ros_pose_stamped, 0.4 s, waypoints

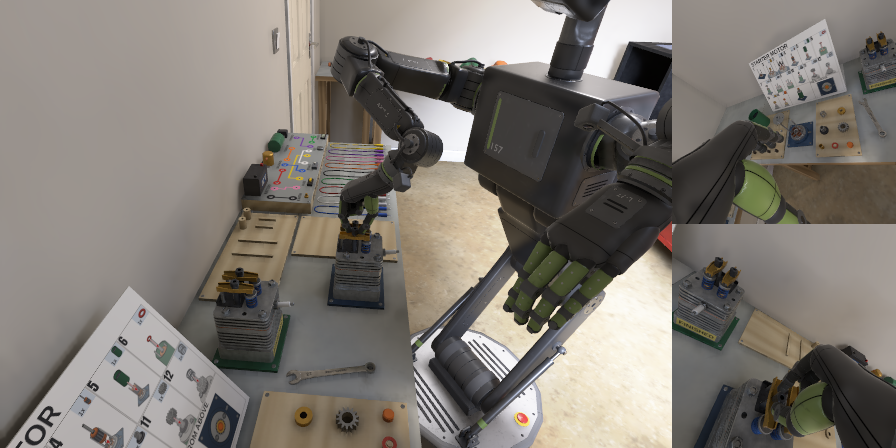R 440 -64 177, 3 -1 -100, 76 -65 2, 4, tips 14 35 124, 16 62 125, 7 45 62, -10 43 56, -22 42 51. L 405 345 339, 0 0 -100, -100 0 0, 96, tips 15 12 123, 21 -106 124, 4 -106 125, -13 -107 122, -28 -104 102. Base. Camera 780 530 652, -36 -74 -56, -90 43 2
right_pose: {position: {x: 0.4397, y: -0.0643, z: 0.1772}, orientation: {x: 0.908, y: 0.419, z: 0.011, w: 0.008}}
right_gripper: {position: 0.0036}
right_thumb: {thumb_x: 0.0137, thumb_y: 0.0347, thumb_z: 0.1238}
right_index: {index_x: 0.0159, index_y: 0.0617, index_z: 0.1255}
right_middle: {middle_x: 0.0066, middle_y: 0.0450, middle_z: 0.0625}
right_ring: {ring_x: -0.0104, ring_y: 0.0429, ring_z: 0.0556}
right_little: {little_x: -0.0220, little_y: 0.0421, little_z: 0.0508}
left_pose: {position: {x: 0.4051, y: 0.3449, z: 0.3388}, orientation: {x: 0.707, y: -0.707, z: 0.000, w: 0.002}}
left_gripper: {position: 0.0960}
left_thumb: {thumb_x: 0.0150, thumb_y: 0.0120, thumb_z: 0.1231}
left_index: {index_x: 0.0211, index_y: -0.1057, index_z: 0.1242}
left_middle: {middle_x: 0.0040, middle_y: -0.1062, middle_z: 0.1253}
left_ring: {ring_x: -0.0126, ring_y: -0.1069, ring_z: 0.1215}
left_little: {little_x: -0.0282, little_y: -0.1044, little_z: 0.1022}
base: {forward: 0.0000, left: 0.0000, turn_left: 0.000}

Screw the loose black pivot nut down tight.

right_pose: {position: {x: 0.4392, y: -0.0662, z: 0.1784}, orientation: {x: 0.694, y: 0.720, z: 0.006, w: 0.004}}
right_gripper: {position: 0.0065}
right_thumb: {thumb_x: 0.0142, thumb_y: 0.0324, thumb_z: 0.1237}
right_index: {index_x: 0.0161, index_y: 0.0623, index_z: 0.1251}
right_middle: {middle_x: 0.0066, middle_y: 0.0450, middle_z: 0.0624}
right_ring: {ring_x: -0.0107, ring_y: 0.0432, ring_z: 0.0554}
right_little: {little_x: -0.0215, little_y: 0.0414, little_z: 0.0510}
left_pose: {position: {x: 0.4047, y: 0.3443, z: 0.3390}, orientation: {x: 0.707, y: -0.707, z: 0.000, w: 0.002}}
